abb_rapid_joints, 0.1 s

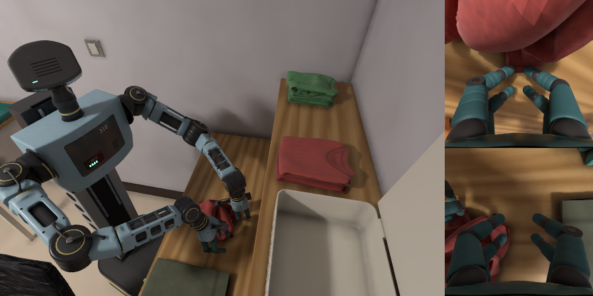R joints 76 15 -94 77 -120 60 -33, 576 21 71, 38 19 -90, 24 -96 -10, 40, tips 18 -28 131, 19 28 131, -19 28 131, -19 -28 131. L joints 54 21 -57 66 43 -92 -15, 577 190 28, 8 14 -99, -65 76 6, 12, tips 19 14 131, 19 -14 131, -19 -14 131, -19 14 131. Torso joints 693. Base. Camera 828 -333 921, -39 63 -67, 87 49 -5
T_ROB_R: MoveAbsJ [75.5,14.6,-93.8,77.1,-119.7,60.3,-32.7], vmax, fine, tool0;
T_ROB_R: g_MoveTo 40.1;
T_ROB_R: Set_thumb [18.4,-28.3,131.0];
T_ROB_R: Set_index [18.6,28.0,131.0];
T_ROB_R: Set_middle [-18.6,27.8,131.2];
T_ROB_R: Set_ring [-18.6,-27.8,130.8];
T_ROB_L: MoveAbsJ [54.4,21.0,-57.4,65.6,43.4,-91.6,-15.5], vmax, fine, tool0;
T_ROB_L: g_MoveTo 12.3;
T_ROB_L: Set_thumb [18.6,14.2,131.3];
T_ROB_L: Set_index [18.6,-14.3,130.7];
T_ROB_L: Set_middle [-18.6,-14.4,130.7];
T_ROB_L: Set_ring [-18.6,14.4,130.8];
Set_torso [692.9];
Set_base [0.0,0.0,0.0];

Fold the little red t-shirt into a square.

T_ROB_R: Set_thumb [18.4,-28.4,131.0];
T_ROB_R: Set_index [18.6,28.6,131.0];
T_ROB_R: Set_middle [-18.6,28.5,131.1];
T_ROB_R: Set_ring [-18.6,-27.9,130.8];
T_ROB_L: MoveAbsJ [53.8,20.7,-57.7,65.0,43.0,-90.6,-15.5], vmax, fine, tool0;
T_ROB_L: g_MoveTo 12.8;
T_ROB_L: Set_thumb [18.6,14.6,131.8];
T_ROB_L: Set_index [18.6,-14.6,130.8];
T_ROB_L: Set_middle [-18.6,-14.8,130.8];
T_ROB_L: Set_ring [-18.6,14.8,130.9];
Set_base [0.0,-0.2,0.0];
